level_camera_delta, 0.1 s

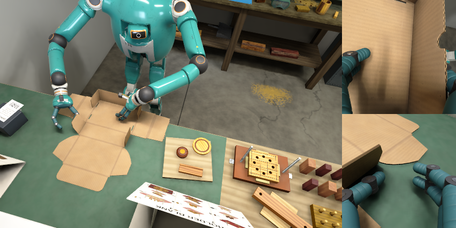R -443 928 605, 26 47 -84, -90 -19 -38, 42, tips 0 -30 145, 12 29 147, -12 29 147. L -190 924 729, -57 77 29, 20 -22 96, 94, tips 0 52 146, 12 -51 147, -12 -67 144. Base. Camera 962, 6 80 60, 100 -7 0

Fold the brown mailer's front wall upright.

R524484494500495501501t500500500i500500500m500500500 L503511505506500498486t500500500i500499500m500510503 B500500500
